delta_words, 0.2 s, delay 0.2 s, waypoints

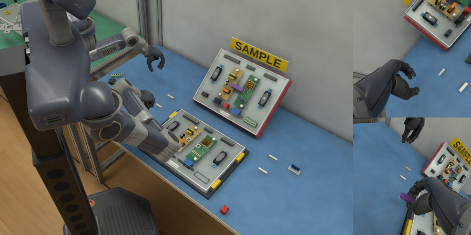R -141 1061 1050, 0 100 0, 67 0 75, 12, tips 15 33 124, 24 60 125, 7 59 125, -10 42 56, -22 42 51. L -96 1025 1305, 0 100 0, -85 0 -53, 30, tips 15 -25 125, 23 -69 125, 7 -69 126, -10 -40 66, -21 -39 59. Base. Camera 1978, 1 73 68, 100 -1 0

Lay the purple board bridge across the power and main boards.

R right 89 near 36 cw 2 close 12t501510497i498496498m499495498r500499501l501499501 L right 0 open 1t500500500i500500500m500500500r500500500l500500500 B500500500
